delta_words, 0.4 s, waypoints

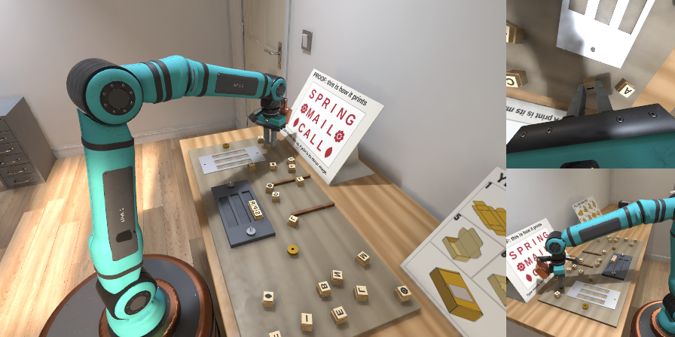R 54 556 947, -1 100 0, -78 0 62, 19. Camera 1419, -1 58 81, 100 2 0

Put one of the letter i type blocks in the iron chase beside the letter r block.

R up 13 near 1 tipaway 0 close 6
